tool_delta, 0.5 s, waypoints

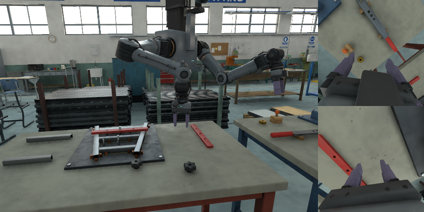R 112 351 944, 0 100 0, -96 0 27, 53. L 677 201 1032, 13 97 -21, -68 -7 -73, 94. Base. Camera 409, -1 25 97, 100 2 0

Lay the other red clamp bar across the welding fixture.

R470402515500500458500 L500500500500500500500 B500500500
